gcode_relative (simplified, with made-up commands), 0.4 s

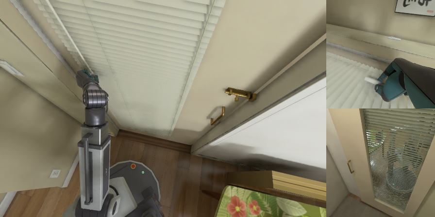R 549 -283 1185, 65 -58 -50, 66 75 0, 0, tips 15 38 121, 16 58 121, 7 32 70, -8 28 64, -17 31 56. Camera 9 -308 1787, 33 -26 -91, -54 -84 5

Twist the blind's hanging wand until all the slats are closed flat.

G91 G1 X1.1 Y1.0 Z0.5 A-0.1 B0.0 C-16.8 S0.0
